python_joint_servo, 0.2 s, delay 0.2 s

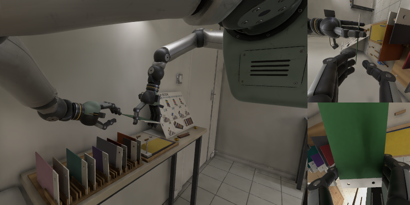R joints 109 19 -122 108 -46 9 -82, 484 -6 976, 2 25 -97, -16 -95 -25, 83, tips 0 -53 145, 23 47 146, 0 48 146, -23 48 146. L joints 71 55 -99 88 -12 49 55, 558 111 1009, 1 -97 -25, -1 25 -97, 16, tips 0 18 144, 23 -16 147, 0 -16 147, -23 -17 146. Torso joints 799. Base. Camera 28 496 1166, 63 -77 -14, -77 -64 5
right.servo_j([1.900, 0.338, -2.122, 1.891, -0.805, 0.152, -1.431])
right.gripper.move(0.083)
right.move_thumb(0.000, -0.053, 0.145)
right.move_index(0.023, 0.047, 0.146)
right.move_middle(0.000, 0.048, 0.146)
right.move_ring(-0.023, 0.048, 0.146)
left.servo_j([1.243, 0.957, -1.727, 1.540, -0.206, 0.860, 0.956])
left.gripper.move(0.016)
left.move_thumb(0.000, 0.018, 0.144)
left.move_index(0.023, -0.016, 0.147)
left.move_middle(0.000, -0.016, 0.147)
left.move_ring(-0.023, -0.017, 0.146)
torso.move(0.799)
base.move(0.000, 0.000, 0.000)

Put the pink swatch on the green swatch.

right.servo_j([1.862, 0.317, -2.094, 1.883, -0.880, 0.095, -1.130])
right.gripper.move(0.068)
right.move_thumb(0.000, -0.026, 0.143)
right.move_index(0.023, 0.033, 0.146)
right.move_middle(0.000, 0.034, 0.146)
right.move_ring(-0.023, 0.033, 0.146)
left.servo_j([1.527, 1.005, -1.926, 1.577, -0.490, 0.759, 0.861])
left.move_middle(0.000, -0.015, 0.147)
left.move_ring(-0.023, -0.016, 0.146)
torso.move(0.800)
